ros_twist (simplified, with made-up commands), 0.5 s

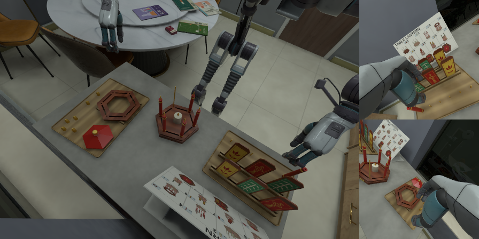R 564 -361 252, 0 0 -100, 91 42 0, 56, tips 21 20 153, 33 96 154, 9 96 154. L 547 460 209, 0 -1 -100, -100 -1 0, 40, tips 21 -28 153, 34 -88 155, 9 -88 155. Base. Camera 970 216 704, -48 -24 -85, -57 81 9

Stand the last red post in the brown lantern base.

right_twist: {linear: {x: 0.000, y: 0.000, z: 0.000}, angular: {x: 0.00, y: 0.00, z: 0.00}}
right_gripper: {position: 0.056}
right_thumb: {thumb_x: 0.000, thumb_y: 0.000, thumb_z: 0.000}
right_index: {index_x: 0.000, index_y: 0.000, index_z: 0.000}
right_middle: {middle_x: 0.000, middle_y: 0.000, middle_z: 0.000}
left_twist: {linear: {x: -0.025, y: 0.162, z: -0.075}, angular: {x: 0.00, y: 0.00, z: 0.00}}
left_gripper: {position: 0.040}
left_thumb: {thumb_x: 0.000, thumb_y: 0.000, thumb_z: 0.000}
left_index: {index_x: 0.000, index_y: 0.000, index_z: 0.000}
left_middle: {middle_x: 0.000, middle_y: 0.000, middle_z: 0.000}
cmd_vel: {linear: {x: 0.000, y: 0.000}, angular: {z: 0.000}}
